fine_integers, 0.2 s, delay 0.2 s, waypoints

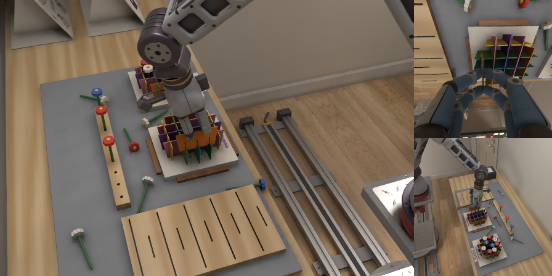R 660 -339 123, -24 -5 -97, 2 -100 5, 0, tips 19 -6 146, 18 7 146, -18 6 146, -18 -5 146. Base. Camera 862 333 777, -23 -68 -70, -95 32 0
65978,-33895,12333,30663,136,-3811,0,1850,-589,14639,1842,678,14647,-1842,586,14592,-1842,-487,14577,0,0,0

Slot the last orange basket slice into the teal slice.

65978,-33895,9833,30464,237,-3725,0,1840,463,14147,1842,-930,13849,-1842,-809,13916,-1842,909,13804,-3,66,1
